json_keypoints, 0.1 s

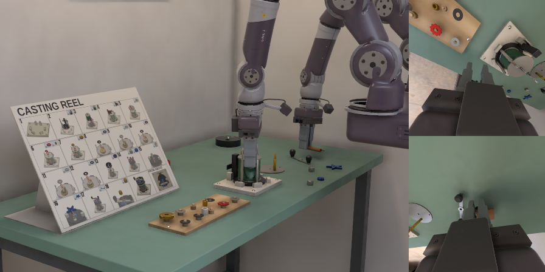R 439 -269 888, 1 11 -99, -20 -97 -11, 11. L 357 231 953, 1 -8 -100, 41 -91 8, 23. Base. Camera -419 1584 1348, 55 -81 -21, -83 -56 1
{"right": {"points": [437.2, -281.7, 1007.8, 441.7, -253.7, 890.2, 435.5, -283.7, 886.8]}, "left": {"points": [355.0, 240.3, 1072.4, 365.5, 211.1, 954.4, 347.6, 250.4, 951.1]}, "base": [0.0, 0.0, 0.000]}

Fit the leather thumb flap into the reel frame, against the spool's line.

{"right": {"points": [415.5, -251.9, 1026.8, 424.1, -210.9, 913.6, 412.7, -234.7, 907.3]}, "left": {"points": [349.4, 231.1, 1083.5, 368.0, 197.6, 967.8, 337.1, 227.6, 962.3]}, "base": [0.1, 0.2, 0.000]}
